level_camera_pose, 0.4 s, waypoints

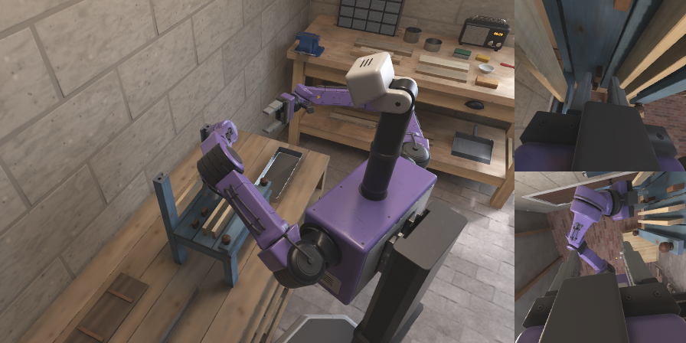R 36 786 1075, -64 0 -77, 0 100 0, 66. L -155 940 875, -23 84 -50, 91 0 -42, 28. Base. Camera 1196, 0 69 72, 100 0 0
R509697519436500423500600500066 L461735469477584450591500458028 B500500500

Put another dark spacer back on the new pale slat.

L459744463477584450590500457028
